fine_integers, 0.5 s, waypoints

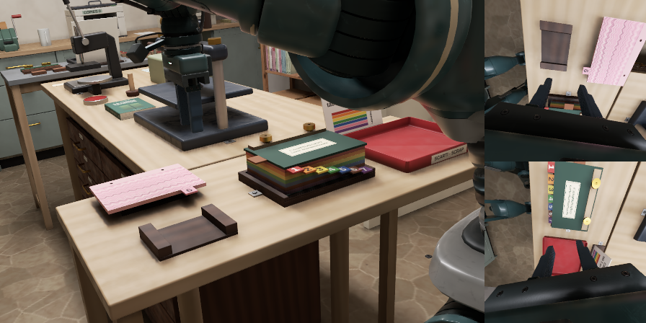R 413 -184 293, 0 0 -100, 98 19 0, 42. L 460 167 196, 0 0 -100, 96 -27 0, 50. Base. Camera -252 615 423, 74 -58 -35, -64 -77 -8
41323,-18403,29330,19996,24192,-62,4176,46012,16701,19613,-24975,-19014,-45,5026,0,0,0

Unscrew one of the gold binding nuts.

44153,-17978,23980,28655,12661,-33,4176,46546,17113,18112,-23790,-20485,-54,5026,-13,19,0
